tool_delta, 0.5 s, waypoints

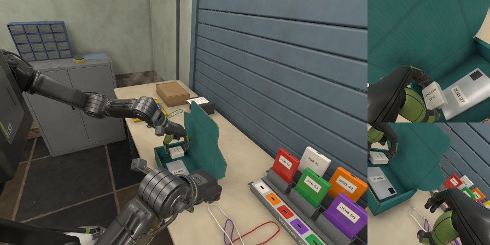R 49 451 320, 11 99 13, 66 -16 74, 47, tips 15 16 124, 24 78 126, 6 77 125, -10 40 66, -21 39 59. L -19 505 578, -1 100 0, -93 -1 -38, 48, tips 15 -14 125, 24 -77 125, 6 -77 125, -10 -42 56, -22 -42 51. Base. Camera 592, 1 55 84, 100 -2 0

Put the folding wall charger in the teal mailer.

R500500500500500500501t500500500i500500500m500500500r500500501l501500500 L501501552500500500485t501488499i499506500m500505499r500500501l500500500 B500500500
